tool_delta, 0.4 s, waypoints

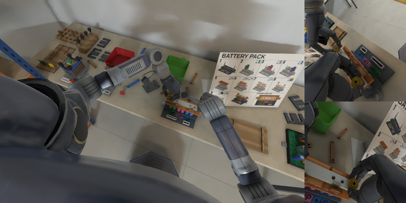R 241 606 289, -1 100 0, 51 1 86, 17, tips 14 30 124, 23 62 125, 5 62 125, -10 41 57, -22 41 51. L 90 609 350, 0 100 0, -81 0 58, 17, tips 16 -30 124, 24 -61 125, 7 -62 125, -10 -41 58, -22 -41 52. Base. Head 22 62. Camera 1558, 0 88 47, 100 0 0

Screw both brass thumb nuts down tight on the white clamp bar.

R499500500500499519505t500497500i500503500m500503500r500500501l500500500 L498500500501500519505t500503500i500497500m500497500r500500500l500501501 B500500500 E500500
